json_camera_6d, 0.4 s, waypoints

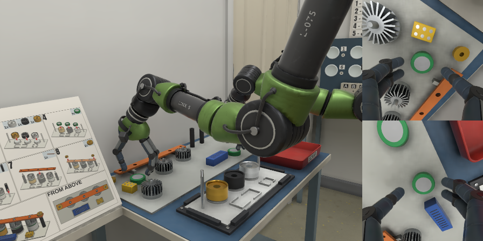R 186 76 1041, 4 97 24, 42 20 -89, 62, tips 0 -40 145, 12 39 147, -12 39 147. L -127 135 851, 3 97 24, -95 -4 30, 62, tips 0 40 145, 12 -39 146, -12 -39 146. Base. Camera 375, -4 -97 -24
{"right": {"position": [0.186, 0.076, 1.041], "rotation": [0.909, -0.131, 0.395, 0.415, 0.204, -0.887], "gripper": 0.062, "thumb": [0.000, -0.040, 0.145], "index": [0.012, 0.039, 0.147], "middle": [-0.012, 0.039, 0.147]}, "left": {"position": [-0.127, 0.135, 0.851], "rotation": [-0.297, 0.238, -0.925, -0.954, -0.040, 0.296], "gripper": 0.062, "thumb": [0.000, 0.040, 0.145], "index": [0.012, -0.039, 0.146], "middle": [-0.012, -0.039, 0.146]}, "base": [0.000, 0.000, 0.000]}

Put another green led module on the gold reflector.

{"right": {"position": [0.185, 0.092, 1.043], "rotation": [0.909, -0.126, 0.398, 0.417, 0.206, -0.885], "gripper": 0.051, "thumb": [0.000, -0.031, 0.144], "index": [0.012, 0.033, 0.146], "middle": [-0.012, 0.033, 0.146]}, "left": {"position": [-0.127, 0.136, 0.852], "rotation": [-0.297, 0.238, -0.925, -0.954, -0.044, 0.295], "gripper": 0.063, "thumb": [0.000, 0.040, 0.145], "index": [0.012, -0.040, 0.146], "middle": [-0.012, -0.039, 0.147]}, "base": [0.001, 0.000, 0.000]}
